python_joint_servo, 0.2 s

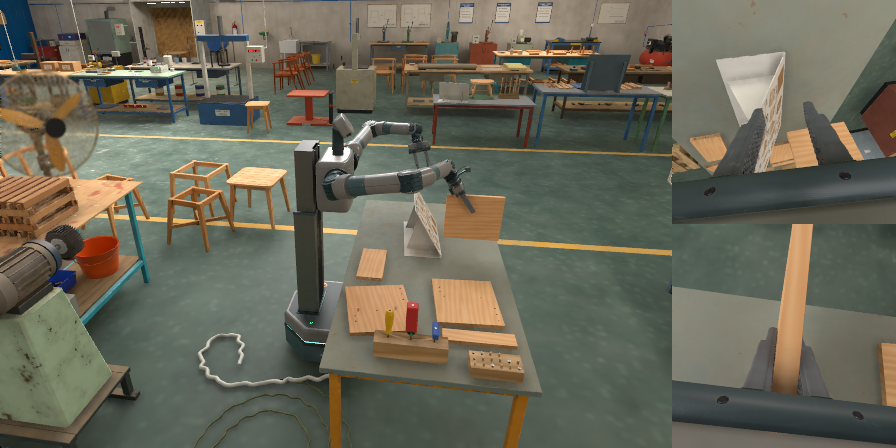R joints 109 30 -104 98 -108 71 -106, 761 -135 255, 57 -1 -82, -2 -100 0, 18. L joints 133 78 -119 116 -58 65 133, 522 335 293, 25 -56 -79, 96 21 16, 50. Torso joints 623. Base. Camera 434 -2355 1220, -15 89 -44, 99 16 -1
right.servo_j([1.908, 0.521, -1.822, 1.712, -1.885, 1.241, -1.848])
right.gripper.move(0.018)
left.servo_j([2.314, 1.364, -2.074, 2.031, -1.013, 1.130, 2.320])
left.gripper.move(0.050)
torso.move(0.623)
base.move(0.000, 0.000, 0.000)

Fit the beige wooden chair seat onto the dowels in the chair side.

right.servo_j([1.911, 0.522, -1.822, 1.718, -1.890, 1.242, -1.842])
right.gripper.move(0.000)
left.servo_j([2.142, 1.483, -2.074, 2.102, -0.794, 0.867, 1.887])
base.move(0.000, 0.000, 0.001)
